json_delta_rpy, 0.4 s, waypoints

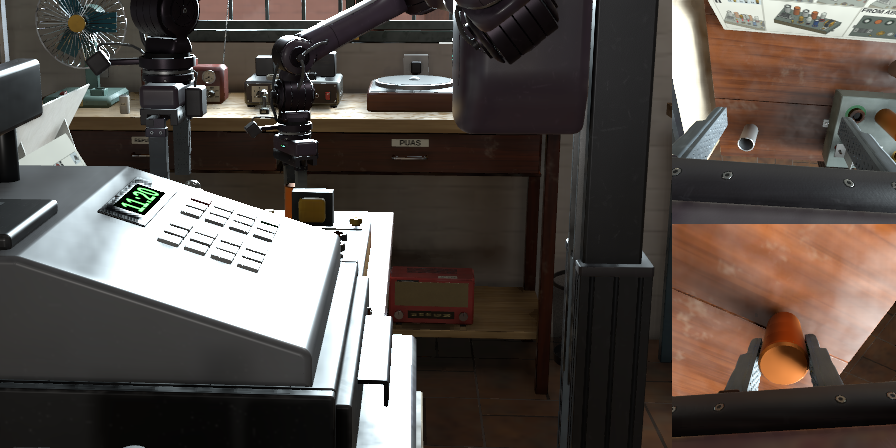R 432 -420 52, -1 1 -100, 50 -87 -1, 40. L 508 348 264, 0 0 -100, -2 -100 0, 110. Base. Camera 205 1701 561, 7 -96 -26, -100 -7 0

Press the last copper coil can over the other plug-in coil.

{"right": {"position": {"x": 0.1, "y": 0.5, "z": 15.6}, "rotation": {"roll": -0.2, "pitch": -0.2, "yaw": -0.2}, "grip": 0.24}, "left": {"position": {"x": -0.1, "y": -0.5, "z": 0.2}}, "base": {"forward": 0.0, "left": 0.3, "turn_left": 0.0}}
